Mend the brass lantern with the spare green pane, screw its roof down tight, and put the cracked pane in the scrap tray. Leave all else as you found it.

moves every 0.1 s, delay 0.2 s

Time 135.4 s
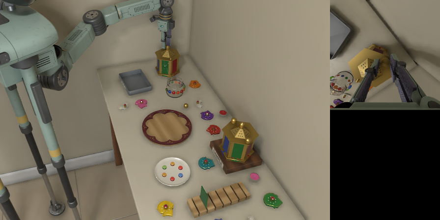C541 R504715629500600500559500581027e421671597

R499500502500558500500
R499501503499559500500
R500501502498561501500
R500501501499561501500
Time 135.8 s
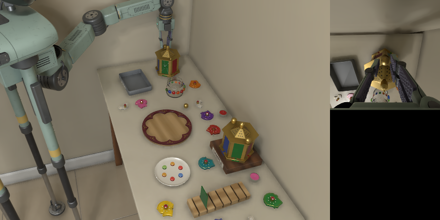C541 R504714629501600502600499507027e421671597

R500500500499560501500
R500499500500558500500
R501500500500559500500
R500500500500560500500
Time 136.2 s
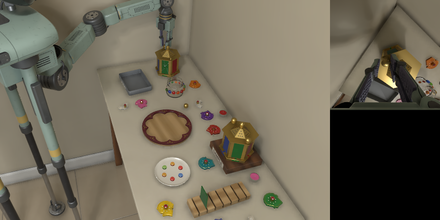C541 R504715630500600500568500427027e422671597

R500500500500559500500e503505501
R500500500500559500500
R501501499500558500500
R500500499500558500500
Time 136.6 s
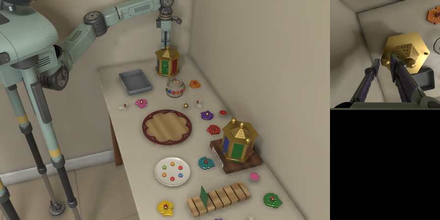C541 R504715630500600500486500401027e422673597

R500500500500558500500
R500500500500559500500
R500500500500556500483
R500500500500534500500
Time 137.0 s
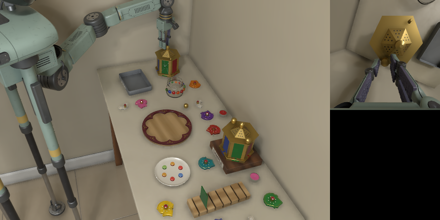C541 R504715630500600500415500447027e422673597

R500500500500513500500
hold
hold
hold
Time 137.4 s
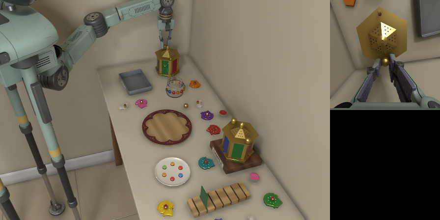C541 R504715630500600500401500486020e422673597

hold
hold
R500500500500496500500
R500500500500476500500
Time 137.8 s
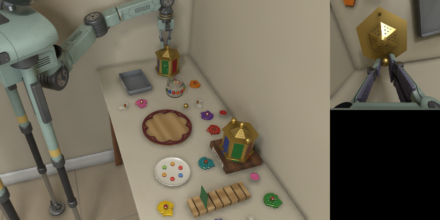C541 R504715630500600500401500486019e422673597

R500500500500454500500
R500500500500443500500
R500500500500442500500
R500500500500440500500
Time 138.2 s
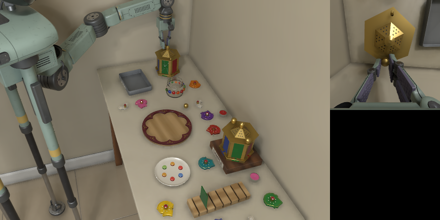C541 R504715630500600500417500444019e422672597

R500500500500440500500
R500500500500441500500
R500500500500441500500e501502500
R500500500500442500500
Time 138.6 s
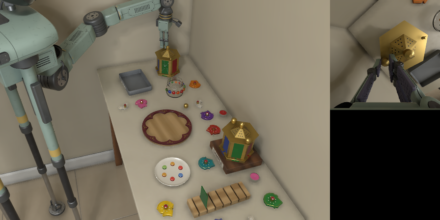C541 R504715630500600500491500400019e422672597

R500500500500441500500
R500500500500440500500
R500500500499440500500
R500500500499441500500
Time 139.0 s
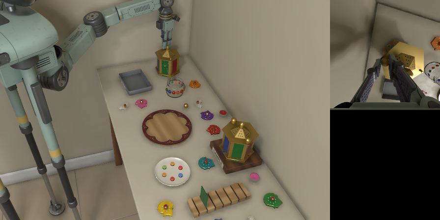C541 R504715630500600500571500429019e422672597

R500500500500440500500
R500500500500440500500
R500500500499439498500
R499500500498438497500
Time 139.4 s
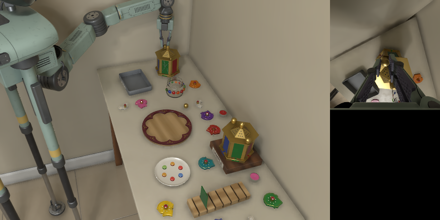C541 R504715629498600502600502507019e423670596

R499499500498439497500
R499499500499440498500e497503502
R499500500500446500500
R499499500500466501500
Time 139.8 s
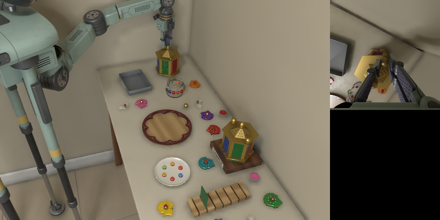C541 R505714629501600500555500583019e421671597

R499497500
hold
R499499500500500500500
hold
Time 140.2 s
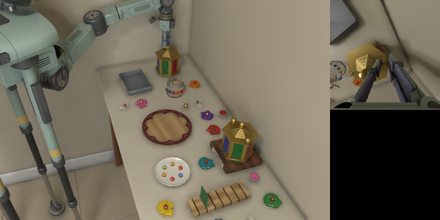C541 R504714629500600500517500598019e422670596

hold
R499493500
R499484499
R499470495500503501500
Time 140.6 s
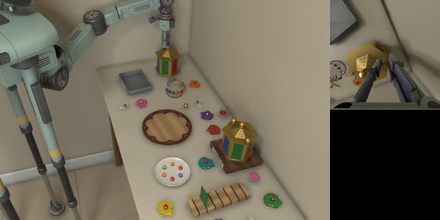C541 R504714629501600500517500599019e422670596

R500462489500507500500
R500468473500515500500
R499478456500524500500
R499497447500530500500e482492504
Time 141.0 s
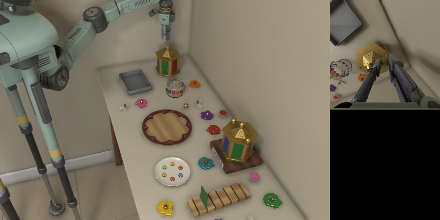C541 R504701626501600500525500597019e422663595

R498513443499532500500e483498506
R496522440499532501500e486504506
R493523439499532501500e490509506
R489522439499531500500
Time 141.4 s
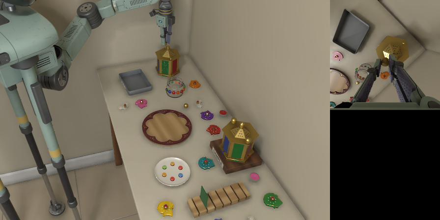C541 R503701603501600501564499577019e415662597

R486521439499530500500
R483520441499527501500
R481519441499526501500
R478518441499526500500e500513503
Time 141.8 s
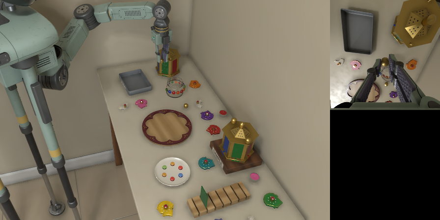C541 R498710577500600501591499542019e411665599

R476517443499525500500
R474517444499524500500
R473516443499523501500
R472516442499522501500
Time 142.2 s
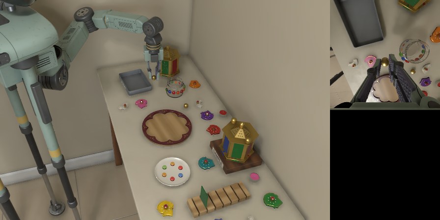C541 R488718553501600501600499506019e412669600

R472516443499522501500e520509496
R471516443499522500500e524510494
R472516446498521500500e527509491
R476522454499518501500
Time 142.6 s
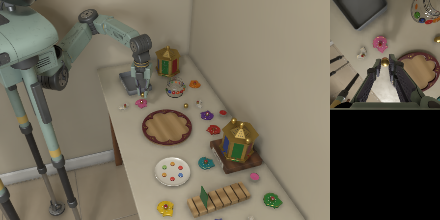C541 R476724528500600501596500473019e420672597

R483527466499514501500
R490529480499508500500
R497526493
R500519499499500500500
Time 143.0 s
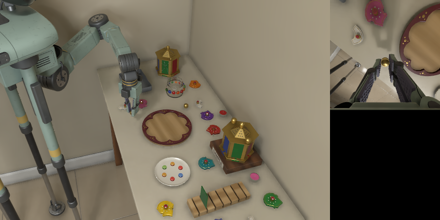C541 R466735511500600501587500450019e430676593

R500512500
R500505500
hold
hold
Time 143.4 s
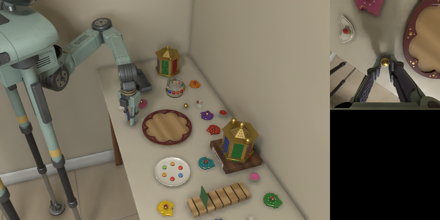C541 R466742510500600500587500450019e431679594

R500500500500500500515
hold
hold
hold
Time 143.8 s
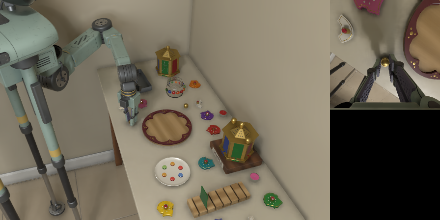C541 R466742510500600500587500450023e431679594

hold
hold
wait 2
R500493500
R501486502500501500500
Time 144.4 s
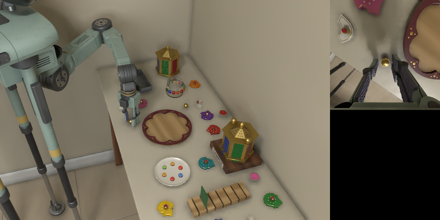C541 R466742510500600500587500450034e431679594

R506478512502508501500
R511473525504516502500e490490503
R517474540507526503500e487493505
R521479550508533505500e485486504
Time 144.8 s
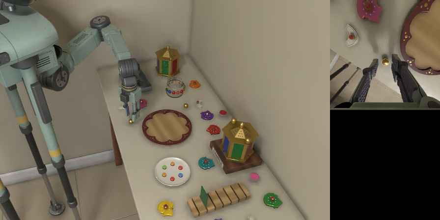C541 R469733516499600503580502440034e428675595

R524480556508537507500e482469501
R524480556508537508500e485469499
R524479556508537509500e490475497
R524480555508537510500e493475495
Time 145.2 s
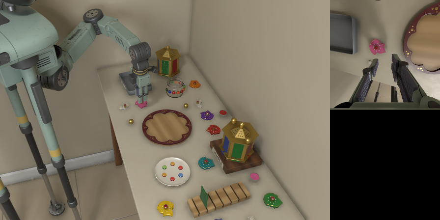C541 R479724538495599515539516409034e421665596

R525479557507537511500e496480495
R524479557507537512500
R524480556507536514500
R525480555507535515500
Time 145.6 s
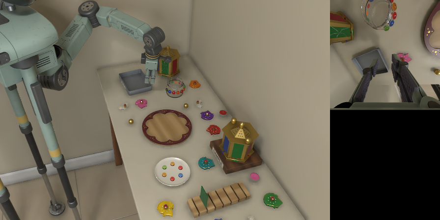C541 R489715562491595529483527405034e419658594

R525480555506535516500
R524480555505534517500
R524480555505534518500
R524480555505533519500
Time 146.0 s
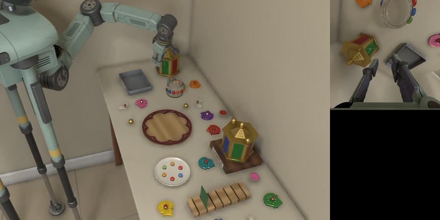C541 R500706586486590542433522429034e423655591

R523484551505530519500
R519491541504524516500
R512502524503515509500
R505510509502506503500
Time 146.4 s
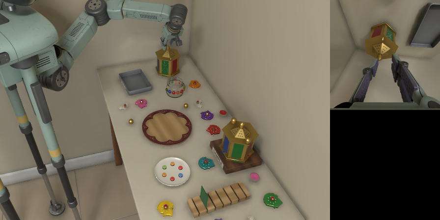C541 R509699608483583553406502465034e430652586

R502510501
hold
R500501500
hold
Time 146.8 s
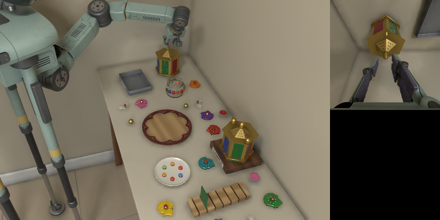C541 R510702610483582555405500470034e431654586

hold
R499505502
R498510505
R497516508
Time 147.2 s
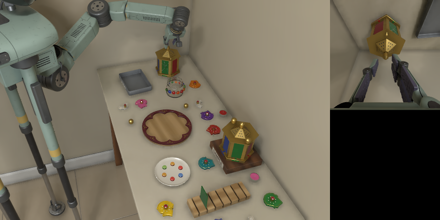C541 R510703610483582555405500470034e431654587

R496519510
R496516509
R497511506499500500500
R499505503
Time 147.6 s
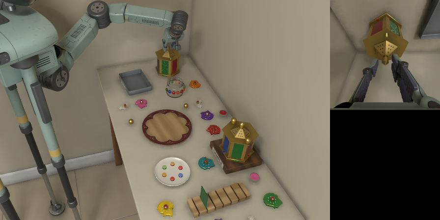C541 R509710614483582555405500470034e429657589

hold
hold
R500500499500500500474
hold
